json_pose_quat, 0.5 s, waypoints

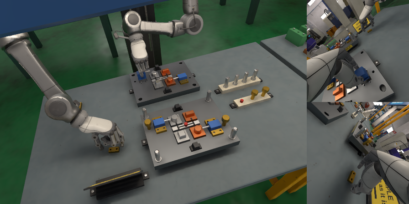R 686 -293 37, 29 -2 -96, 21 98 4, 39, tips 12 13 134, 16 89 135, 7 47 80, -11 44 71. L 357 -98 77, 2 0 -100, -100 0 -2, 12, tips 15 -30 134, 16 -68 135, 7 -49 68, -11 -47 60. Base. Camera 1077 -161 643, -67 9 -74, 26 96 -11
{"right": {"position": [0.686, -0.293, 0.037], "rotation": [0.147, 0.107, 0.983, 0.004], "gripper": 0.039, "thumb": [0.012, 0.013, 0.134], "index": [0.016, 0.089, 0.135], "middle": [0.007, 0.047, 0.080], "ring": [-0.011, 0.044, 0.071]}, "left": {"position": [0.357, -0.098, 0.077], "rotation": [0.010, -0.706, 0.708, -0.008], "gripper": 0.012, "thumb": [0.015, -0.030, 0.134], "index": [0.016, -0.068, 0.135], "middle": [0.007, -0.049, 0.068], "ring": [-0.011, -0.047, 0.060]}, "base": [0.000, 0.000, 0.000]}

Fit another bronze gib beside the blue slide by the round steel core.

{"right": {"position": [0.687, -0.289, 0.037], "rotation": [0.149, 0.106, 0.983, 0.003], "index": [0.016, 0.090, 0.135]}, "left": {"position": [0.358, -0.096, 0.077], "rotation": [0.007, -0.708, 0.706, -0.007], "gripper": 0.000, "thumb": [0.017, -0.063, 0.121], "index": [0.023, -0.035, 0.121]}}
